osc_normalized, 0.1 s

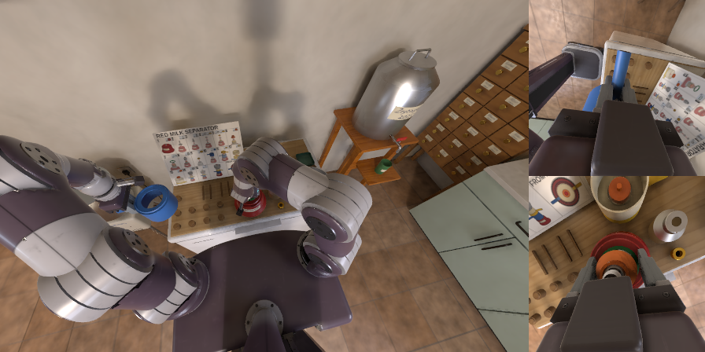R 409 -28 138, 46 -13 -88, -29 -96 -1, 73. L 350 390 288, 0 0 -100, 100 1 0, 18. Base. Camera 10 -13 888, 52 -12 -84, -22 -98 0

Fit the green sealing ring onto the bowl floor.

[0.000, 0.000, 0.000, 0.000, 0.000, 0.000, -0.34, 0.000, 0.000, 0.000, 0.000, 0.000, 0.000, 1.00, 0.000, 0.000, 0.000]
